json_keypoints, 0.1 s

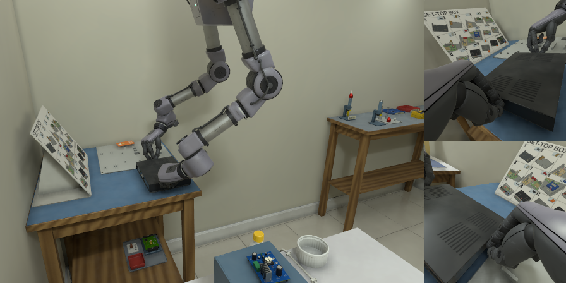R 256 -156 31, -6 37 -93, 82 55 16, 0, tips 13 37 123, 20 46 124, 5 50 125, -12 42 58, -27 39 53. L 187 85 31, 3 -48 -88, -90 36 -23, 0, tips 13 -38 123, 20 -46 124, 5 -50 125, -12 -42 58, -28 -39 52. Base. Camera 188 1105 566, -14 -93 -34, -99 15 1
{"right": {"points": [263.2, -199.6, 142.3, 247.5, -161.2, 29.2, 264.0, -150.3, 32.4], "thumb": [13.3, 37.5, 123.1], "index": [20.3, 45.8, 123.9], "middle": [5.0, 50.3, 124.8], "ring": [-11.6, 41.6, 58.4], "little": [-27.5, 39.1, 53.1]}, "left": {"points": [183.0, 143.0, 136.2, 177.7, 88.9, 28.8, 195.8, 81.6, 33.4], "thumb": [12.9, -37.7, 123.5], "index": [20.3, -45.6, 123.7], "middle": [5.0, -50.4, 125.3], "ring": [-11.6, -41.6, 57.8], "little": [-27.5, -39.3, 52.5]}, "base": [0.0, 0.0, 0.000]}

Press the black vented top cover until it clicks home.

{"right": {"points": [281.9, -191.5, 142.0, 266.2, -152.1, 29.3, 282.6, -141.2, 32.6], "thumb": [14.4, 41.9, 121.8], "index": [20.6, 50.9, 125.8], "middle": [5.0, 49.7, 124.8], "ring": [-11.7, 41.6, 59.7], "little": [-27.9, 38.6, 53.7]}, "left": {"points": [203.6, 145.8, 136.2, 198.7, 91.5, 28.8, 216.8, 84.3, 33.5], "thumb": [14.6, -42.8, 122.5], "index": [20.8, -50.8, 125.6], "middle": [5.0, -49.4, 124.8], "ring": [-11.8, -41.5, 59.1], "little": [-27.8, -39.2, 53.8]}, "base": [-0.1, 0.0, 0.000]}
